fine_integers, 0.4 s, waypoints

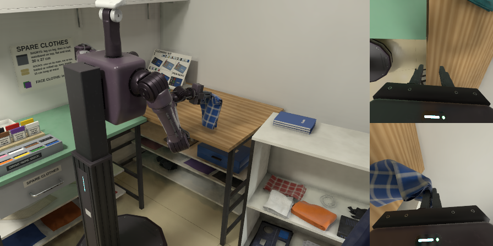R 600 -115 1051, 96 -19 -21, 21 -4 98, 5. L 447 243 970, 42 0 -91, 91 0 42, 41. Base. Camera -735 -1106 1661, 68 59 -43, 67 -75 2
60029,-11532,105056,14632,12017,9708,451,44652,24302,97041,19759,19820,4418,4060,0,0,0

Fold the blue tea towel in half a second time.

65200,-10658,103918,14812,11555,9368,415,44695,24315,97006,19762,19819,4402,4060,-12,-25,1
